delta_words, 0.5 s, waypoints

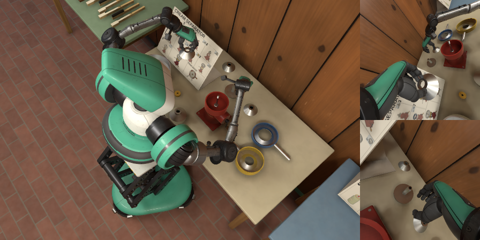R 341 1373 883, -2 100 -1, 43 2 90, 36, tips 15 21 124, 21 72 126, 4 72 125, -12 73 122, -27 75 109. L 50 1168 997, 0 100 0, -99 0 10, 26, tips 15 -25 124, 22 -67 126, 4 -66 125, -12 -60 122, -28 -62 110. Base. Camera 1502, 1 89 45, 100 -1 0

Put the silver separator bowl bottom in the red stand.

R left 14 down 27 away 74 ccw 5 open 1t500499500i500500500l500500500 L right 0 tipaway 0 close 15t502483496i499511497m501506498r500499500l500499500 B500500500
